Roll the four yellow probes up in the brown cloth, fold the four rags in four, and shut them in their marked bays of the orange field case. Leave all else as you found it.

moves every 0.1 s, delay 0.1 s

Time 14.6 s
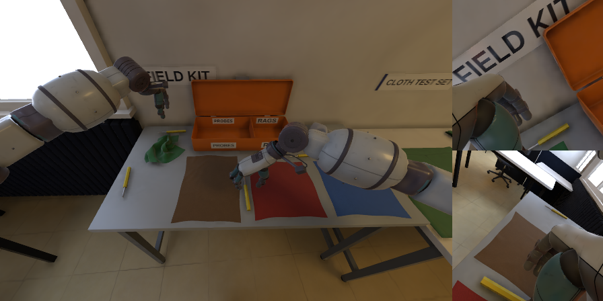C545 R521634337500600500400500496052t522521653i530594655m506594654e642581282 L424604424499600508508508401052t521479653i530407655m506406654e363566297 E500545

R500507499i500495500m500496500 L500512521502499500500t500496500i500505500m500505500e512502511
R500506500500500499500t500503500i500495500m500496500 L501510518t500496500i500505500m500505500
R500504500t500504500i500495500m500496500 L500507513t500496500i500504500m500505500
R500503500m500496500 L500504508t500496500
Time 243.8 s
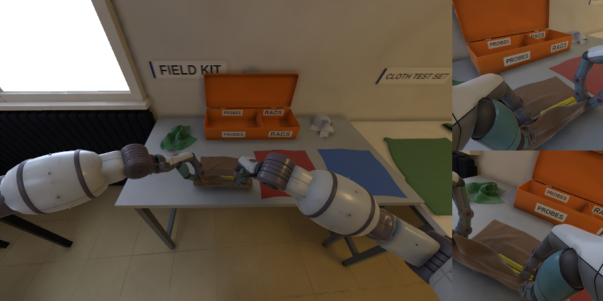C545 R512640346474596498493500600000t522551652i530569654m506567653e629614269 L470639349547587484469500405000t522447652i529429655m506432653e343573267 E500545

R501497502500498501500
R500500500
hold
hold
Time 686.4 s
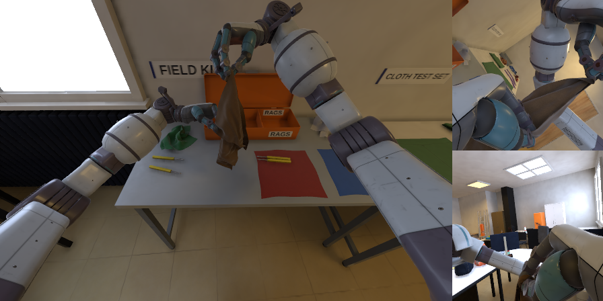C545 R502539362480564426410458488000t520556650i531568654m505567653e585572326 L491581360549499413413501451000t519449654i528435655m506437656e386602298 E500545

R507503498500514501500 L489495498505490502500
R508503497500516501500 L487495498506488502500
R508505497500517502500 L487494498506487502500
R508504498500517502500 L487494497506487502500
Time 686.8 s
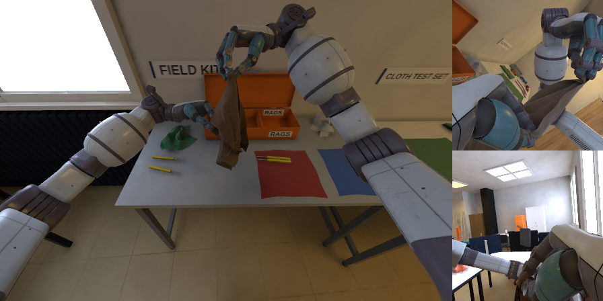C545 R504540361465564431410457505000t520556650i531568654m505567653e595576320 L487579360561507421421503439000t519449654i528435655m506437656e377600293 E500545

R508504498500517502500 L487494497507488502500
R508504497500517502500 L488494497507488502500
R508505497500516502500e532511476 L489492498507488502500
R508505497501516502500 L490492497507488503500
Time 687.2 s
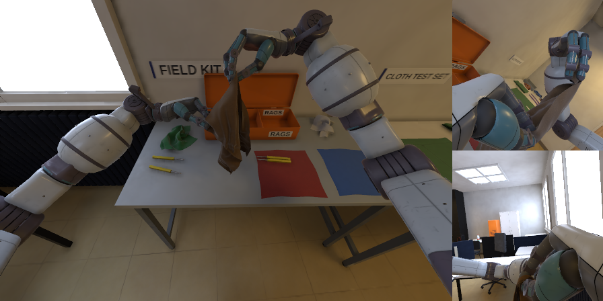C545 R506542361449563442415455526000t520556650i531568654m505567653e608583312 L482577359573516434432507427000t519449654i528435655m506438655e367598284 E500545

R508504497500517501500 L491490497507489504500
R508505496500517501500 L492490496507489504500
R508505496500517501500 L493489496507489504500e478482483
R507507496500517500500 L494489496508489505500
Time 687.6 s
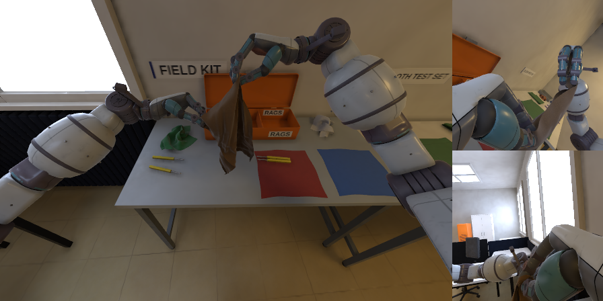C545 R509544360436563456424453545000t520555650i531568654m505567653e620586302 L479573359582526449445512418000t519450654i528435655m506438655e358593276 E500545

R507507495499517500500 L494488496508489505500
R507508495499516500500 L494489496508489505500
R507508495499516500500 L494489496507489505500
R507507495499517500500 L494489497507489505500
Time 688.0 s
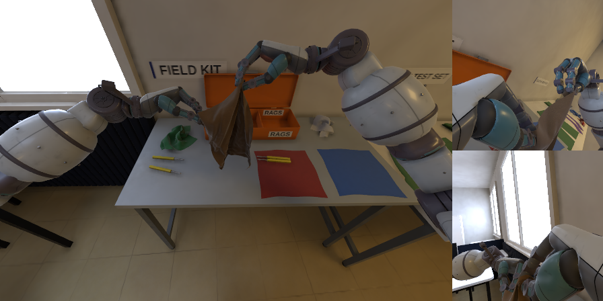C545 R511547359428563471436454562000t520555650i531568654m505567653e632587291 L477569358586537465457518412000t519450654i528435655m506438655e349585270 E500545

R507507495499517500500 L494489497508489505500
R507507495500517500500 L494489496508489506500
R507508495500516499500 L494489496507490506500
R506508494499516499500 L494489496507490505500
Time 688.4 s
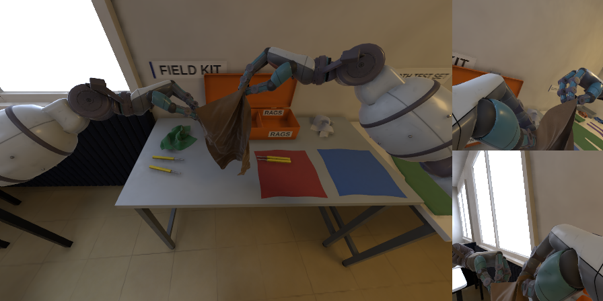C545 R514550358423563489453455576000t520556650i531568654m505567653e642584280 L474565358587547483469525408000t519450654i528435655m506438655e342575264 E500545

R506507494499516500500e521484478 L495490497508489505500
R505508494500516500500 L495490497508489505500
R505507494500516499500 L495488496508489505500
R505507495499516499500 L495488496508489505500
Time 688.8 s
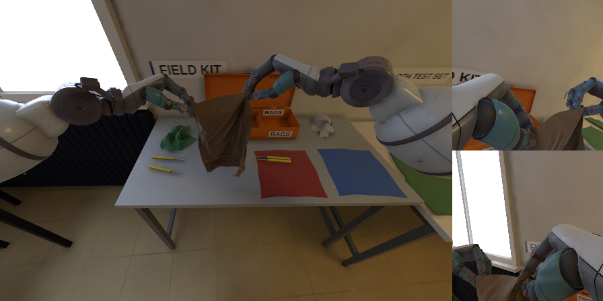C545 R516553357423563506471456585000t520556650i531568654m505567653e651578271 L472560357585553501481533408000t519450654i528435655m506438655e337565258 E500545

R504506496499515499500 L495491497507490505500
R503506497499513499500 L496493498506492504500e497497494
R502504498500509500500 L497494499504494503500
R502503499500506500500 L498496500503496502500
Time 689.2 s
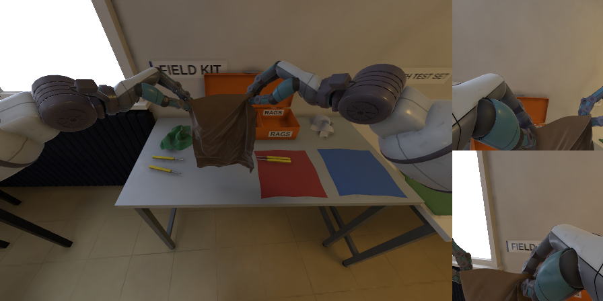C545 R518555356426564520488458590000t520556650i531568654m505567653e652580267 L470557356580558517490540409000t519450654i528435655m506438655e335562255 E500545

hold
L500499500501499500500
hold
R500501500
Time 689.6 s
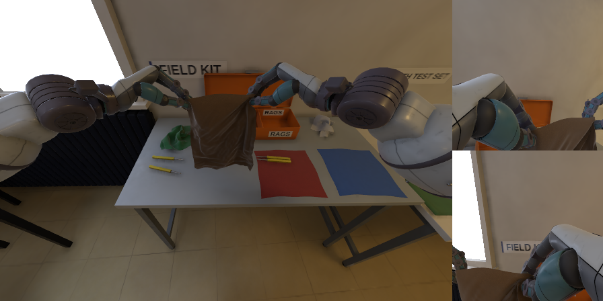C545 R519555356426564523492457590000t520556650i531568654m505567653e652582266 L470556356579558520492542410000t519450654i528435655m506438655e335562254 E500545

hold
hold
R500500500500501500500
hold
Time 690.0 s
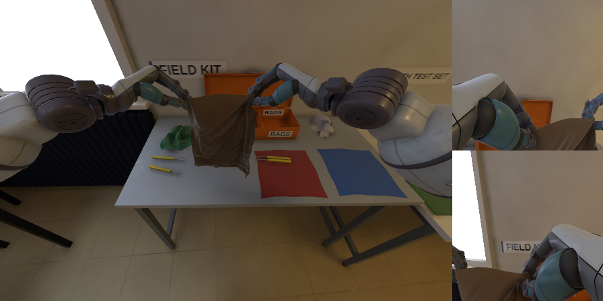C545 R519556356427564523492457590000t520556650i531568654m505567653e652582266 L470556356579558520492542410000t519450654i528435655m506438655e335562254 E500545

hold
hold
hold
hold
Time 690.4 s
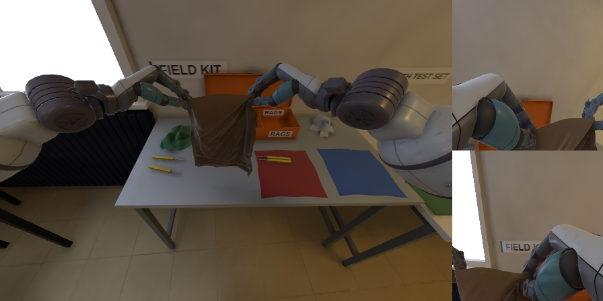C545 R519556356427564524492457590000t520556650i531568654m505567653e652582266 L470556356579558520492542410000t519450654i528435655m506438655e335562254 E500545

hold
hold
hold
hold
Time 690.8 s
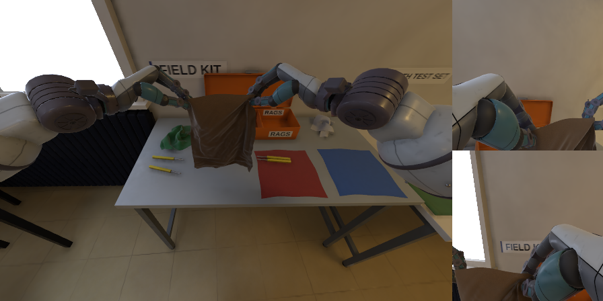C545 R519556356427564524492457590000t520556650i531568654m505567653e651582266 L470556356579558520492542410000t519450654i528435655m506438655e335562254 E500545

hold
hold
hold
hold
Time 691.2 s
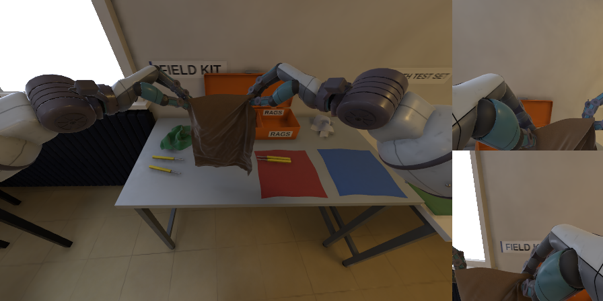C545 R519556356427564524492457590000t520556650i531568654m505567653e651582266 L470556356579558520492542410000t519450654i528435655m506438655e335562254 E500545

hold
hold
hold
hold
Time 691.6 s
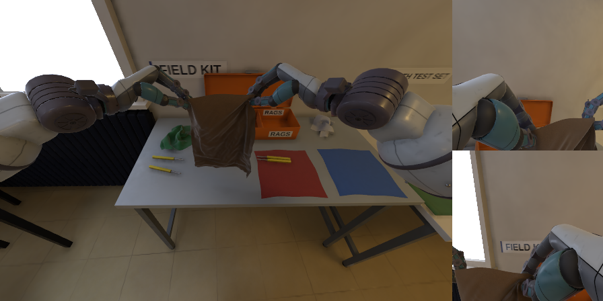C545 R519556356427564524492457590000t520556650i531568654m505567653e651582266 L470556356579558520492542410000t519450654i528435655m506438655e335562254 E500545

hold
hold
hold
hold
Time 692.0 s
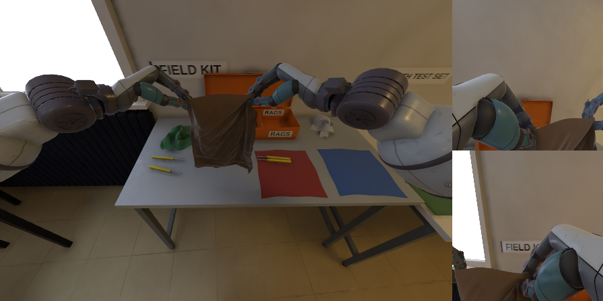C545 R519556356427564524492457590000t520556650i531568654m505567653e651582266 L470556356579558520492542410000t519450654i528435655m506438655e335562254 E500545

hold
hold
hold
hold
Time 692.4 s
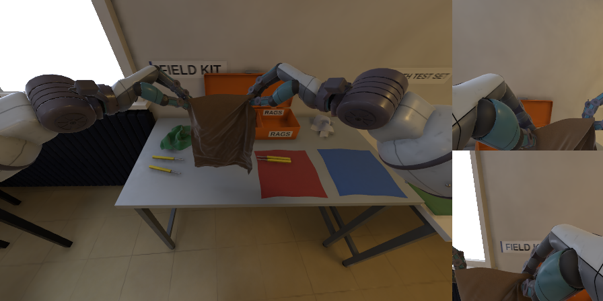C545 R519556356427564524492457590000t520556650i531568654m505567653e651582266 L470556356579558520492542410000t519450654i528435655m506438655e335562254 E500545

hold
hold
hold
hold
hold
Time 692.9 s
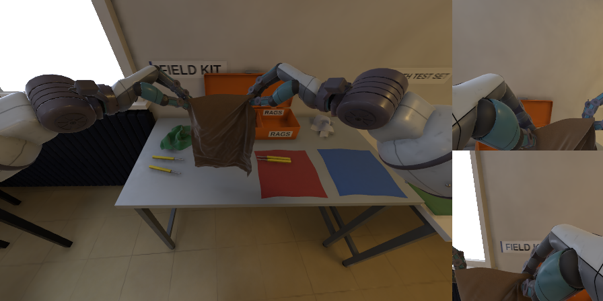C545 R519556356427564524492457590000t520556650i531568654m505567653e651582266 L470556356579558520492542410000t519450654i528435655m506438655e335562254 E500545

hold
hold
hold
hold
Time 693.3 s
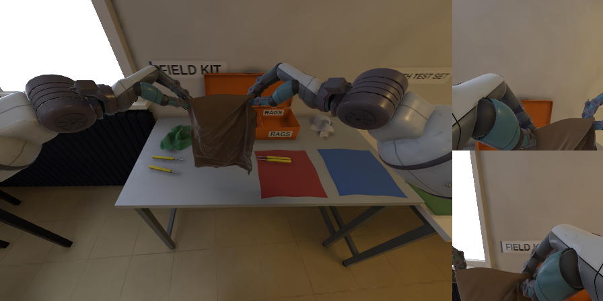C545 R519556356427564524492457590000t520556650i531568654m505567653e651582266 L470556356579558520492542410000t519450654i528435655m506438655e335562254 E500545

hold
hold
hold
hold
hold
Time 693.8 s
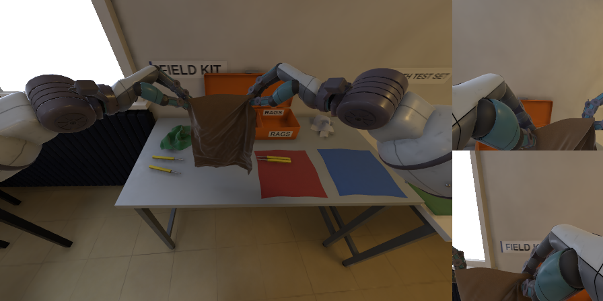C545 R519556356427564524492457590000t520556650i531568654m505567653e651582266 L470556356579558520492542410000t519450654i528435655m506438655e335562254 E500545

hold
hold
R500501497499498500500 L499501497499502501500
R501501493497496500500 L498503493498504501500
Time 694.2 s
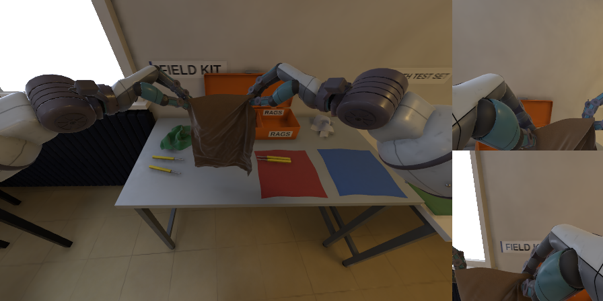C545 R519556356427564524492458590000t520556650i531568654m505567653e651582266 L470556356579558520492542410000t519450654i528435655m506438655e335562254 E500545

R501503488496493500500 L497504488496506502500
R501504484495491500500 L497506483495508502500
R502505480493489500500 L496506479494510503500
R502506478492487500500 L495508476493512503500
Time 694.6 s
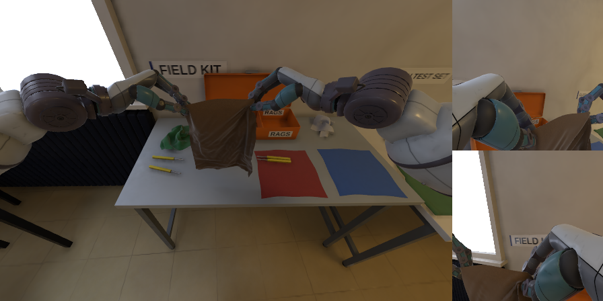C545 R519557350425565512483463591000t520556650i531568654m505567653e654578264 L469558350579561510483537409000t519450654i528435655m506438655e333558251 E500545

R502508476491486500500 L495508475493514503500
R501509475492485500500 L496509474493514503500
R501509475493486500500e506492491 L497509474493513502500
R501510475493487500500 L498510474494513502500
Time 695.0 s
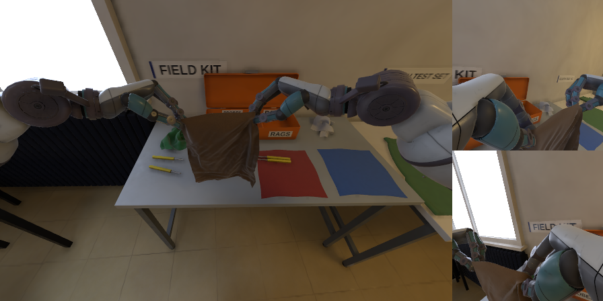C545 R519561339425565490465473589000t520556650i531568654m505567653e658573259 L467562339576564490465527410000t519450654i528435655m506438655e331555247 E500545

R501510475494488500500t504519492 L499511474494513501500
R501512475495488500500 L499512474495513501500
R501514477496489499500m501493497 L499514476496511501500
R501518479496491498500t504519492 L499517478496510502500
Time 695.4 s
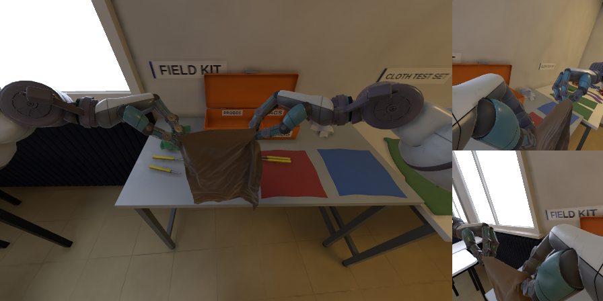C545 R519565328428564473450479584000t520556650i531569654m505568653e659573256 L467566328572564474450521416000t519449654i528434655m506438655e331555245 E500545

R501522484497494497500i499484493 L499523483497507503500e499500497
R501526490498497497500 L499526489498503503500
R501529495499500496500t504519491m501492496 L499528494499500504500
R501529497500501495500 L499529497500499505500
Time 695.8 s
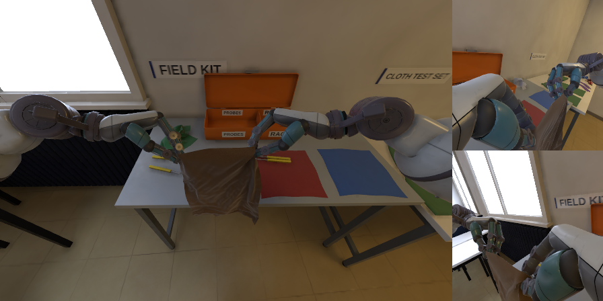C545 R519575321433566466444484581000t521557650i532569654m505568654e660574254 L467576321568566466444516419000t519449654i528434655m506438655e330555243 E500545

R501530498500502495500 L499530499500498505500
R502530499501503495500 L499531499500497505500
R502530499501503495500e502499493 L499530499501497505500
R501529499501503495500e503499494 L499530498501497505500
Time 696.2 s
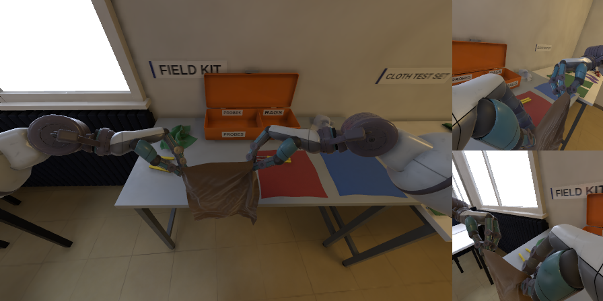C545 R519587321436570469446488583000t521557650i532569654m506568654e660576251 L467588321564570468446512417000t519449654i528434655m506438655e330557242 E500545

R501529499501503496500 L500530498501497505500
R501531499500503496500 L499531499500497505500
R501530501500504495500 L499529502501496505500
R500529504500504495500 L499530505501495505500
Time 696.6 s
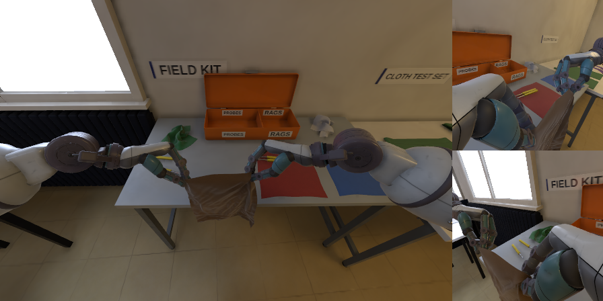C545 R519600320439574471448491585000t521557650i532569654m506568653e661577250 L467600320561574471448509415000t519449654i528434655m506438655e331559242 E500545

R500528508501505495500 L500529508500495505500
R501527512500506495500 L499528512500495505500
R501526515500506496500 L499527515500494505500
R500525517500506496500 L500526517500493505500e504510510
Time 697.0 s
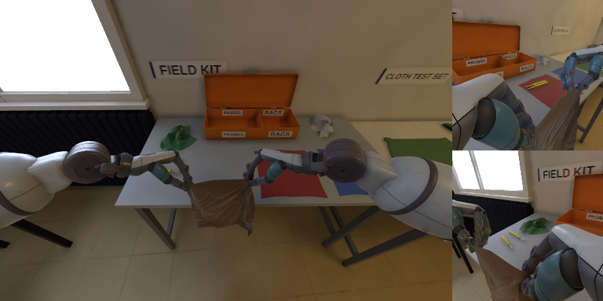C545 R519611324442578475454494589000t521557650i532569654m506568653e659581250 L466612324558578475454506412000t520449654i528435655m506438655e332563244 E500545

R501525517500507496500 L500525517500493504500
R501525517500507496500 L499524518500493504500
R501525517500507495500 L500525517500493504500
R500524517500506495500 L500525517500493505500
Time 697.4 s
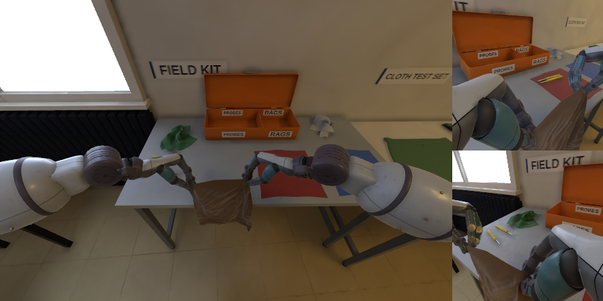C545 R519621331444581480462497592000t521557650i532569654m506568653e655588252 L467622331556580480462503408000t520449654i528435655m506438655e334568248 E500545

R500524517500507496500 L500525518500493505500
R500524518500507496500 L500524519500493505500
R500523519500507496500e489514509 L500523520500493504500
R499521521500507495500 L500521520500493505500
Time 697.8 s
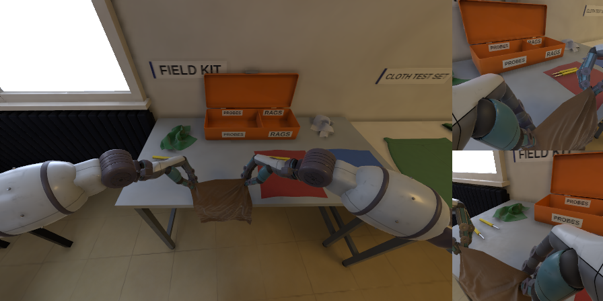C545 R519631339448584484470499596000t521557650i532569654m506568653e651595255 L467632339553584484470500404000t520450654i528435655m506438655e337575253 E500545

R500519522500507495500 L500519523501493505500
R500516524501507495500 L500516524501493505500
R500514525501507495500 L500515525501493505500e512514515
R499513526502507495500 L501513526501493505500
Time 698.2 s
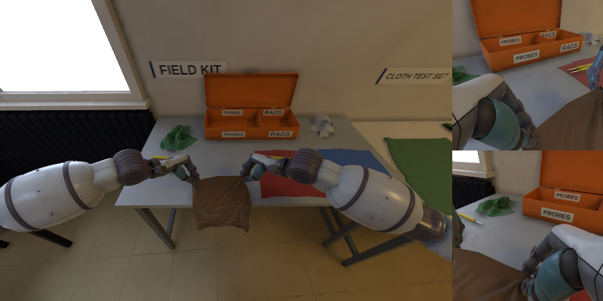C545 R519639348452587489480501598000t521557650i532569654m506568653e646600259 L467640348549587489480499402000t520450654i528435655m506438655e342582257 E500545

R499512527502507495500 L500512527502493505500
R500512527501506495500 L500512527502493505500
R500510527501506496500 L501510527501494505500
R500508528501505496500 L501508528501495504500
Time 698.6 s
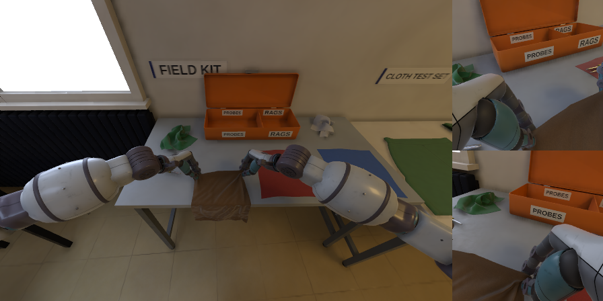C545 R519644359457590494488501599000t521557650i532569654m506568653e639606265 L467645359544590494489499401000t520450654i528435655m506438655e347588264 E500545

R500506529501505497500e485505516 L500506529501496503500
R500504530501504497500e486503517 L500505529501496503500
R499504529501504498500e486503516 L500504530501496503500
R500504529501504498500 L500504529501496502500
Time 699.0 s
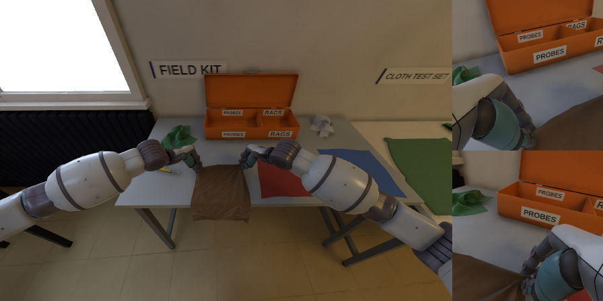C545 R519646373460592498495501600000t521557650i532569654m506568653e631609273 L467648373540592497495499400000t520450654i528435655m506438655e355593272 E500545

R500503526500503498500 L500503526501497502500
R500502522500503498500 L500502522500497502500e510501514
R500501516 L500501517
R500501510501501499500 L500500511
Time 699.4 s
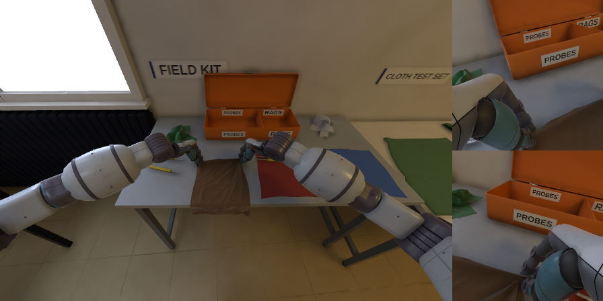C545 R519647382462593499499501600000t521557650i532569654m506568653e626609278 L467649382538593499499499400000t520450654i528435655m506438655e359594278 E500545

R500500505 L500500505501499501500
hold
L500500500
hold
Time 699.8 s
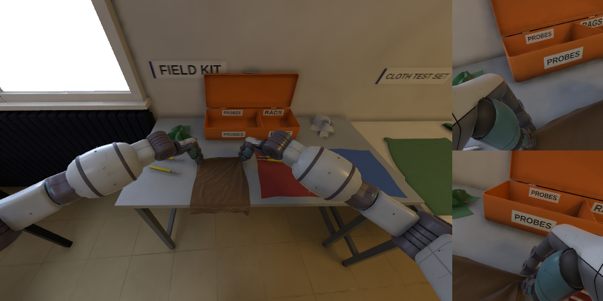C545 R519648383463593499499500600000t521557650i532569654m506568653e625610279 L467649384537593500500500400000t520450654i528435655m506438655e360594279 E500545

R501500500500501500500
hold
R500500500
hold
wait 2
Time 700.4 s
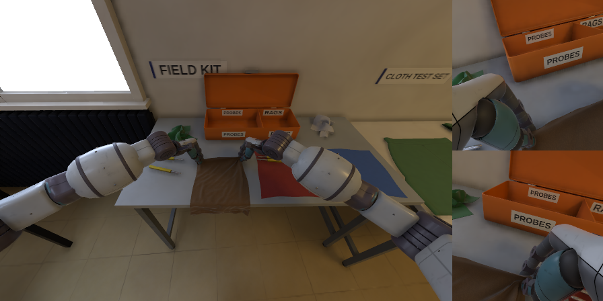C545 R519648383463593500500500600000t521557650i532569654m506568653e625610279 L467649383537593500500500400000t520450654i528435655m506438655e360594279 E500545

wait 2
R500500501 L500500501
R500500503 L500500502
R501501505 L500500504
R501501506 L500500506
R501501508 L500501508500500499500
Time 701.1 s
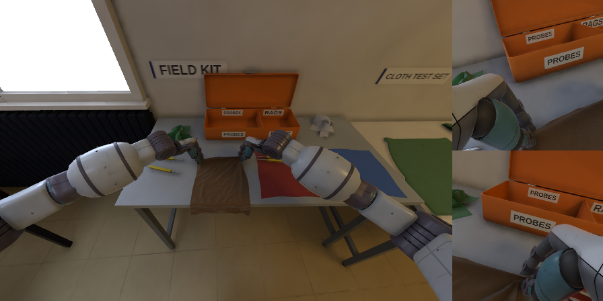C545 R519648385463593500500500600000t521557650i532569654m506568653e625610280 L467649385537593500500500400000t520450654i528435655m506438655e361595279 E500545

R501501509 L500501509
R501501510 L500501510
R500501509501500500500 L501500510
R501501508 L501501508
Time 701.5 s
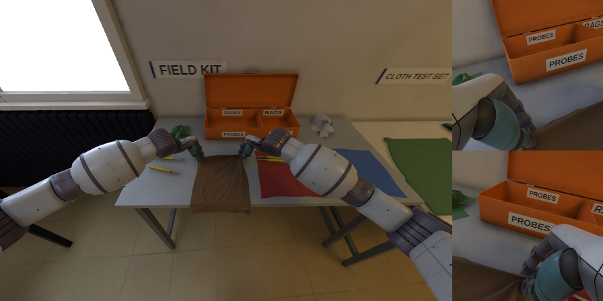C545 R519648388463593500500500600000t521557650i532569654m506568653e623610281 L467649388538593500500500400000t520450654i528435655m506438655e362595281 E500545

R501502507 L500501507
R500501505 L500501505
R500500503 L500500503
R500500502
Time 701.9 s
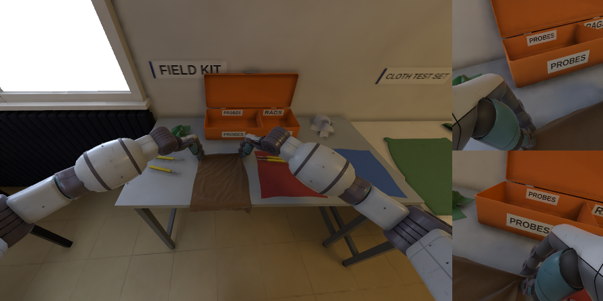C545 R519649391463593500500500600000t521557650i532569654m506568653e622610282 L467650391538593500500500400000t520450654i528435655m506438655e364595283 E500545

hold
hold
hold
hold
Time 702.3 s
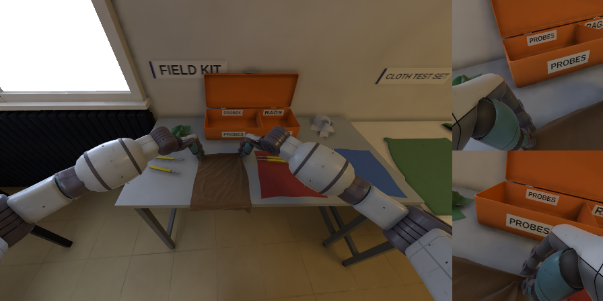C545 R519649391463593500500500600000t521557650i532569654m506568653e622610283 L467649391538593500500500400000t520450654i528435655m506438655e364595283 E500545

hold
hold
hold
R500500501t503518492m501493497 L499500502t505467486i501521491m500511494
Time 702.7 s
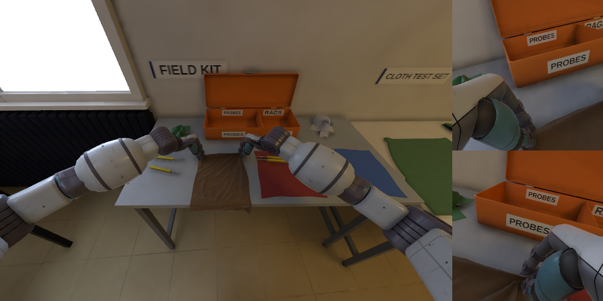C545 R519649391463593500500500600000t521557650i532569654m506568653e622610283 L467649391538593500500500400000t520450654i528435655m506438655e364595283 E500545

R501500503t502509496i498489496m500496498 L499501504t504475491i501516494m500507496
R501500504t501493501i498500499m500503500 L500501505t503492497i503505498m500499499
R501501504500500501500t500489503i498502501m500503501 L500501504t503497499i503503499
R500500503t501485503i499506501m500507501 L500500504t502501499i501499499m500495500
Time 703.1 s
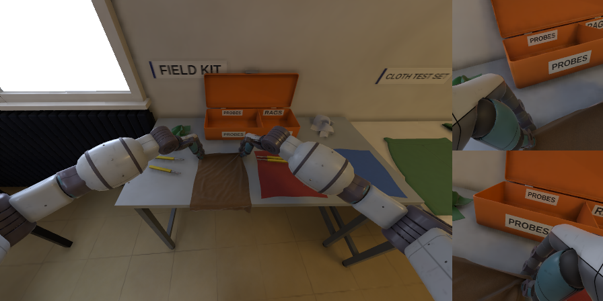C545 R519649392463593500500500600000t521553651i530569654m506569653e622610283 L467650392538593500500500400000t520450654i529434655m505437655e364595283 E500545

R500500503i500504501m500504501 L500500504t502498499i501501499m501497500
R500500504t500492501i500505500m500505500 L500500504t502501498i501497499m501494500
R500501504t500499500i500501500m500501500 L500501504t502500499i500499500m500498500
R500501504t500497500i500504500m500504500 L500501504t502504499i500495499m500496500
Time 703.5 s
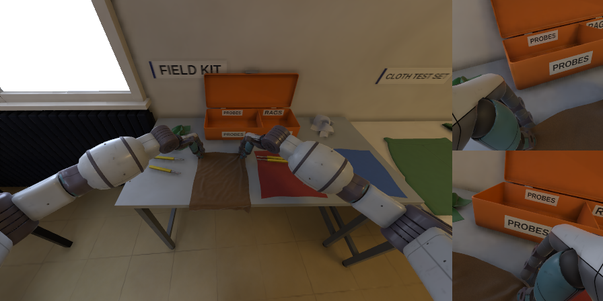C545 R519649394462593500500500600015t522540653i530575655m506575654e621610284 L467650394538593500500500400000t521451653i530432654m506432654e365596284 E500545

R500500503t500495500i500506500m500507500 L500500504t501507500i500493500m500494500
R500500502t500491500i500509500m500510500 Lt499510500i500491500m500488500
Rt500490500i500510500m500510500 L500500501501500500500t499511501i500490501m500485501
Lt499511501i500490501m500488501
